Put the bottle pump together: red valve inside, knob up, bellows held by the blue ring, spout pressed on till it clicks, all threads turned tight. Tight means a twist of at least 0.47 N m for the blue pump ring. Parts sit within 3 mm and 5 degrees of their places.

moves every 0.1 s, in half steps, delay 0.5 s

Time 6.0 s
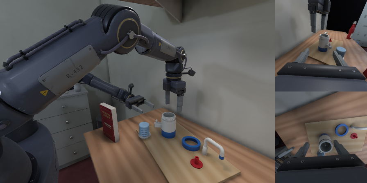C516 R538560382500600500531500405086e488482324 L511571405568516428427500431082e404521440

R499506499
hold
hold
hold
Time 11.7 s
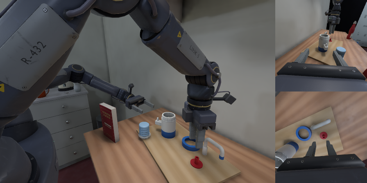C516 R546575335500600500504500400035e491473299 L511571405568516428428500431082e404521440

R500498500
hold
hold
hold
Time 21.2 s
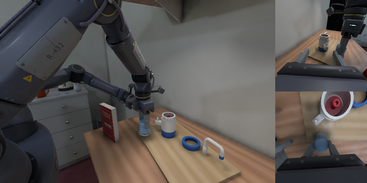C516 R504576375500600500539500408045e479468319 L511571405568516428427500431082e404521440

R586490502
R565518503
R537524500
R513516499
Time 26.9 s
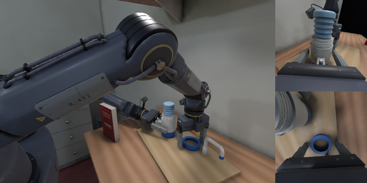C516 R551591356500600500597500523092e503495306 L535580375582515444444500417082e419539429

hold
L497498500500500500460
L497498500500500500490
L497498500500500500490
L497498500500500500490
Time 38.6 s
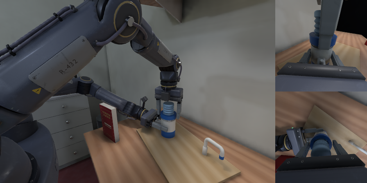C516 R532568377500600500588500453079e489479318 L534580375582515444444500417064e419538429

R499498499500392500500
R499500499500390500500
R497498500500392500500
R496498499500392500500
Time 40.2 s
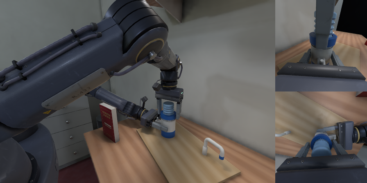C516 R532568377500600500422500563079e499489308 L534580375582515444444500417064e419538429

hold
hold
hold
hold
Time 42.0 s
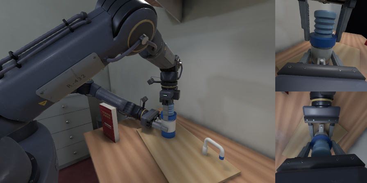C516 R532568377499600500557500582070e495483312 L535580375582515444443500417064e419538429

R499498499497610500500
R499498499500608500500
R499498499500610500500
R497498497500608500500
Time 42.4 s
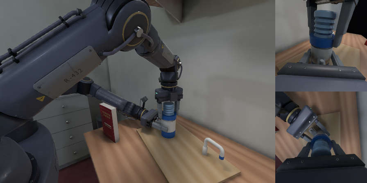C516 R532568377500600501598500518070e492481314 L535580375582515444443500418064e419538429

R497498497499610501500
R496498499499608501500
R496498499499610501500
R496498499500612500500
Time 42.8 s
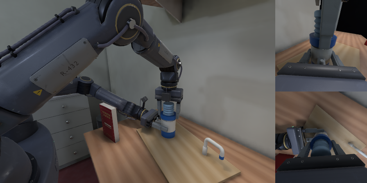C516 R532568377500600501581500441070e489479318 L534580375582515444443500418064e419538429

R497498500500608500500
R497498500499608501500
R497498500499608501500
R496498499500612500500e487502518
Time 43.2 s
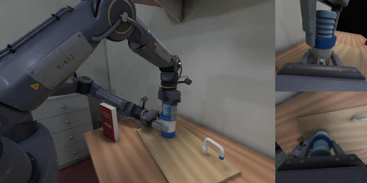C516 R532569377500600500516500401070e485477322 L534580375581515444443500418064e419538429

R497498497500608500500
R497498497500610500500
R499498499500610500500
R497498500500612500500
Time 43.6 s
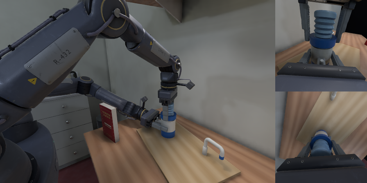C516 R532569377500600500441500419070e482476326 L534580375582515444444500417064e419538429

R501498499500620500504
R501498499499614499500 L501498501501490499500
R501498499499580499500
R500500500500540497490
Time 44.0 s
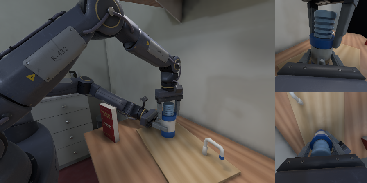C516 R532569377500600500401500485070e478476330 L534580375581515444443500418064e419538429

R499498499501516499494
hold
hold
hold
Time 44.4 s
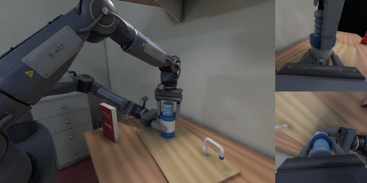C516 R532569377499600500416499554070e475476335 L534580375578516440439499421064e421535428

hold
hold
R501498499500512500513
hold
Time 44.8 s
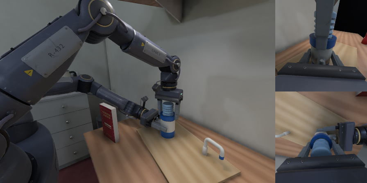C516 R532569377499600500424500564069e474476335 L534580375579516440440500420064e420535428

R497500500
hold
hold
hold
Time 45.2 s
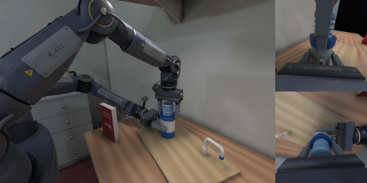C516 R532569377499600500424500565076e474476335 L534580375580516442441501419064e420536428

R496476499500488500500
R497448497500474500500
R499418499501466499500
R500406497500464500500 L499498499
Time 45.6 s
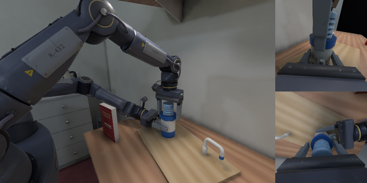C516 R532569377499600500427500568082e474477336 L534580375582515445444500417064e418539429

R507400490500462500500 L499502499
R516414476500460500460 L499508499
R534446452500456500460 L499516499
R553480431500454500460 L499524499
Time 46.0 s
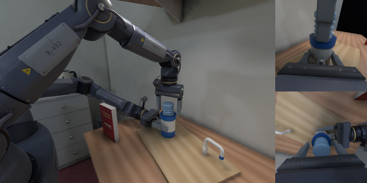C516 R532562377499600500419500559082e473475334 L534580375582515444444500417064e418538429

R563512421500454500460 L499530499
R563532424500456500468 L499534499
R560548427500456500500
R557556430500458500500 L499536499
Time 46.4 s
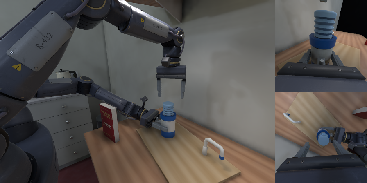C516 R534543373500600500406500534082e472469328 L534580375582515444443500417064e419538429

R551566435500462500500
R547572442499466499500
R533570459499472499500
R519562476500478500500
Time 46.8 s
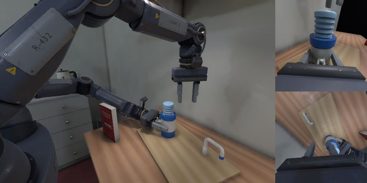C516 R547546358500600500400500501035e480470320 L534580375582514444443500418064e419539429

R507542487500488500500
R501524496
R500508500
R500504500
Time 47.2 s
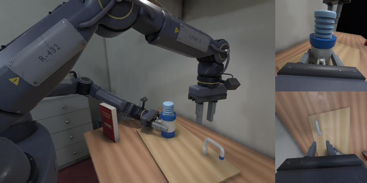C516 R557561345500600500403500474033e489477315 L534580375582514444443500418064e419539429

hold
hold
hold
hold
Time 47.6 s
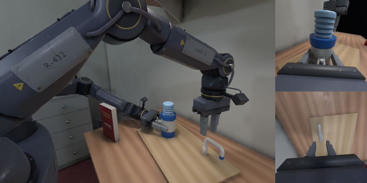C516 R559569343500600500406500467033e492481314 L534580375582513444443500418064e419540429

R500500500
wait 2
R501500499
hold
R501502499
R500518500
R500540500500498500500
R501554499
R501556499
R500546500
R499530499501500499466
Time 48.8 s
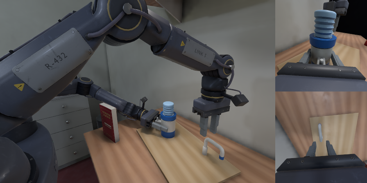C516 R559569343500600499405500467033e492481314 L534580375582513444443500418064e419540429

R500514497
hold
hold
R500500500
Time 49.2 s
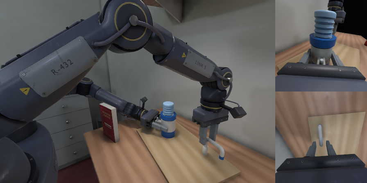C516 R559579343500600499406500466033e495486316 L534580375582513444443500418064e419540429

hold
hold
hold
R500498500500492500500
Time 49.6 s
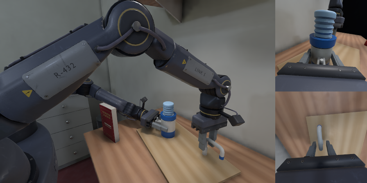C516 R559583343500600500406500466033e496487316 L534580375582513444443500418064e419540429

R501490501500452500500
R504480501501408501500
R504480504501384501500
R504488504500380500500
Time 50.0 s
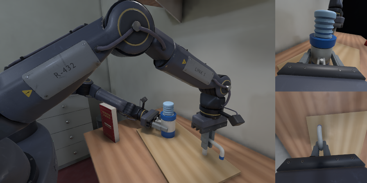C516 R559583343500600500406500467011e495487316 L534580375582513444443500418064e419540429

R503494506500378500500
R501494504500380500500
R500496506500378500500
R500496506500386500500
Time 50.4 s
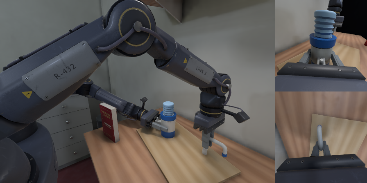C516 R560582343500600500422500437011e496487314 L534580375582513444443500418064e419540429

R500496503501430501500
R500496500503472500500
R500496500501496499500
hold
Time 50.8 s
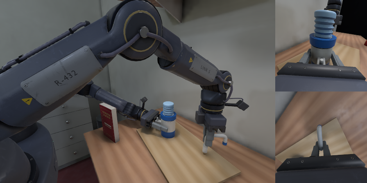C516 R560580344500600500497500400011e498488310 L534580375582513444443500418064e419540429

hold
R500478500
R499456501500496500500 L499532499504498504510
R489432500500476500500 L499518499
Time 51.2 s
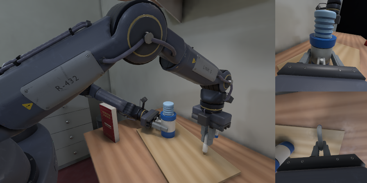C516 R560580344499600500549500413011e500489307 L534580375582513444443500418064e419540429

R475424500500456500500 L499502499
R450412501500442500500 L499498499
R428414507500436500500e461432463
R414420512499430501500
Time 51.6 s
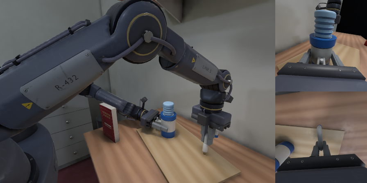C516 R560579345500600500549500413011e499488307 L534580375582513444443500418064e419540429

R407430519499424501500
R405442535499418501500
R411452549500416500500 L496498501
R420464570500416500500 L484500510
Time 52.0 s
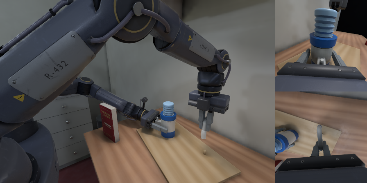C516 R555563345500600500571500430011e494477303 L535581375582515444444500417074e419539429

R432478587500416500500 L473500518
R448498599499420501500 L466500522500502500500
R463518604500422500500 L463500522
R478546597501428501500 L464500521
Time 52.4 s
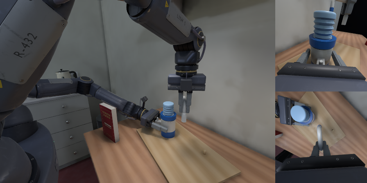C516 R537548350500600500597500477011e484465296 L535580375582515445444500417074e418538429

R487568583501436501500 L469500520500500500460
R495576552501448499500 L482500510500500500460
R497572528501458499500 L491498503500500500460
R499550507501476499500
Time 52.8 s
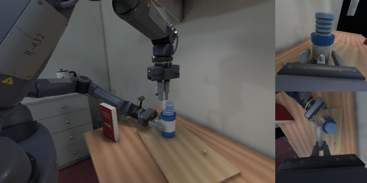C516 R523543367500600500593500537011e483465302 L530580378582515444444500417074e415538433

R500526500 L499498499500500500460
R500508497 L499500499500500500460
R499504499 L499500499500500500460
R499502499
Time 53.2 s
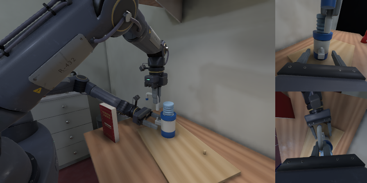C516 R520555384500600499566501575011e488476315 L524580382582516444444500417074e409537436

R499500499
hold
hold
hold
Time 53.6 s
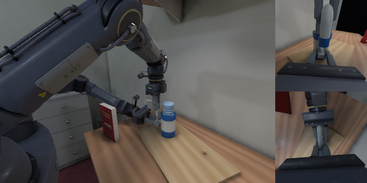C516 R520563385500600500558500582011e489479317 L524580382582516444444500417025e409537436

hold
L501500499
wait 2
L500500497
hold
R499500499
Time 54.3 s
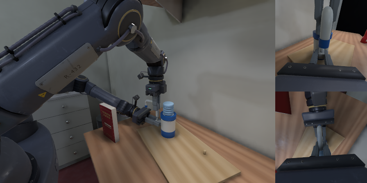C516 R520563385500600500558500582011e490479317 L524580382582516444444500417019e409537436

R499508499
R499518499500498500500
R500524497
R500524497
R499524499501500501500 L500496497
R499522499 L500490497
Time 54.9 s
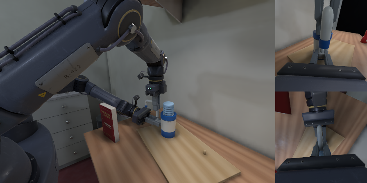C516 R520563385500600500558500582011e490479317 L524580382581516444443500418019e409537436

R499530499 L500484497
R499538499 L500478497
R499538499 L500476497
hold
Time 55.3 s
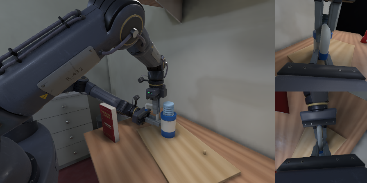C516 R520568385500600500557500582011e491481318 L524580382582515444444500417019e409537436

hold
R499518499 L500488497
R499502499 L500498497
R499496499 L500502497
R499492499
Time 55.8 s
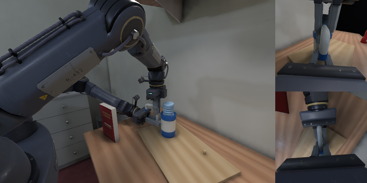C516 R520568385499600500557500582011e491482318 L524580382582515444444500417019e409537436

hold
L499504499
hold
hold
R497496500
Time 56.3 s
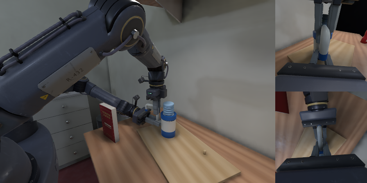C516 R520568385500600500557500582011e491481318 L524580382582515444444500417019e409537436

R497500500500500500531 L499504499500500500523
hold
R497500500
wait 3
R497496497 L497498500
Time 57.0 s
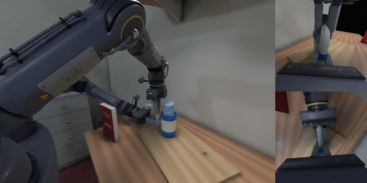C516 R520568385500600500557500582011e491481318 L524580382582515444444500417019e409537436

R497480497 L487498507
R499458499 L476498515
R500430500 L460498525
R499414496 L450496532501502499500
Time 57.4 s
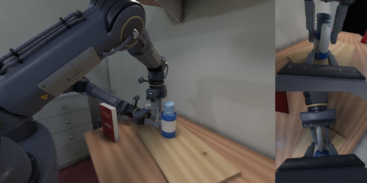C516 R520569385500600500557500582042e491481318 L525581382582515444443500418042e409537436

R499406482 L446496539500508500500e464474521
R496414465 L449494542500516500500e477460514
R496432439 L456490549500524500500e494456506
R496454422 L466486551500528500500e511460497
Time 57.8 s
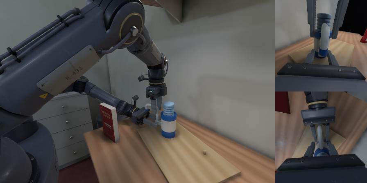C516 R520565385500600500557500582042e490479317 L522581384582515444444500417042e407537437

R498474421 L480486542500526500500
R498484435 L490488532500522500500
R497494463 L494494517500514500500
R499498487
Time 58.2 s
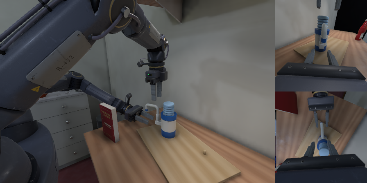C516 R520546382500600500557500582042e486472312 L512580392578515440439500421042e400532442

hold
hold
hold
hold
